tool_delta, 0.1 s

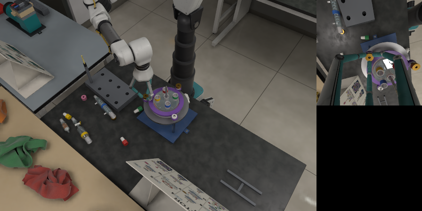R -83 951 709, 0 100 0, 100 0 7, 22, tips 0 -17 199, 16 9 199, -15 9 199. Base. Camera 1130, -2 82 57, 100 2 0

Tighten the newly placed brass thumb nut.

R500501501500500575485t500511497i486494495m512489495 B500500500
